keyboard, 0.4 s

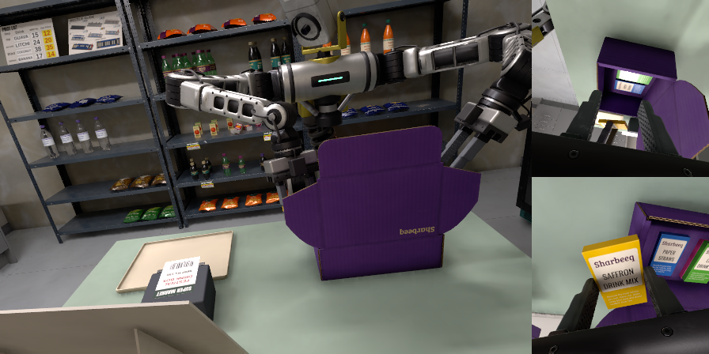R 31 329 645, 9 97 -24, 93 1 37, 54. L 364 267 648, -59 81 5, -6 2 -100, 44. Base. Camera 457, -5 35 93, 99 15 0

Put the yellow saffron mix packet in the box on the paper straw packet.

R> d89 f8 s23 e18 x4
